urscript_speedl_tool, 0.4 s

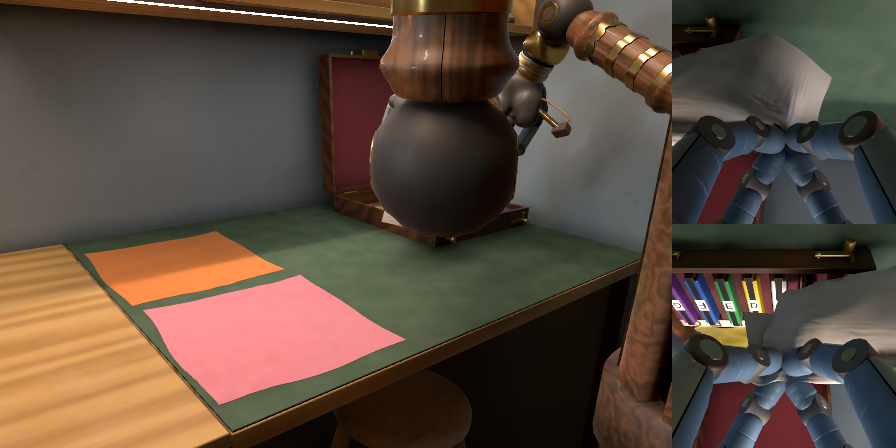R 274 153 1024, -30 85 43, -94 -35 5, 9, tips 0 -16 176, 12 -1 175, -1 13 175, -11 1 174. L 130 155 913, -19 84 51, -22 47 -85, 6, tips 0 15 176, 12 0 175, 0 -11 174, -13 -1 175. Base. Camera 324, 1 28 96, 100 -3 0

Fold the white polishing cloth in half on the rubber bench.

speedl(in_tool([-0.090, -0.100, 0.006, 0.03, 0.01, 0.00]), a=5) # right
rq_move(255) # right
set_thumb([0.000, 0.000, 0.000]) # right
set_index([0.000, 0.000, 0.000]) # right
set_middle([0.000, 0.000, 0.000]) # right
set_ring([0.000, 0.000, 0.000]) # right
speedl(in_tool([0.097, -0.087, 0.024, -0.02, 0.03, 0.00]), a=5) # left
rq_move(255) # left
set_thumb([0.000, 0.000, 0.000]) # left
set_index([0.000, 0.000, 0.000]) # left
set_middle([0.000, 0.000, 0.000]) # left
set_ring([0.000, 0.000, 0.000]) # left
set_base([0.000, 0.000, 0.000])
